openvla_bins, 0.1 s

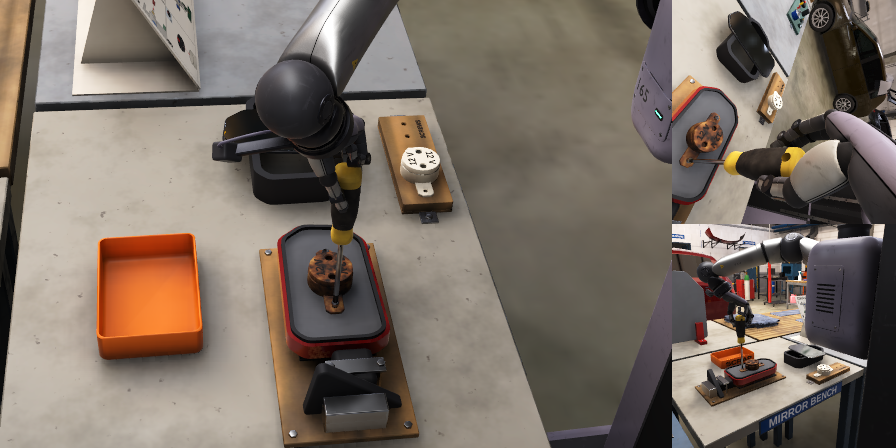R 9 -37 1149, 22 77 60, 20 -64 75, 26, tips 12 18 104, 20 56 105, 5 57 104, -8 36 46. Base. Camera 969, 6 -74 -67

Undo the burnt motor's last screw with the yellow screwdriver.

128 129 127 131 95 99 34 128 128 128 128 128 128 128 128 128 128 128 128 128 128 128
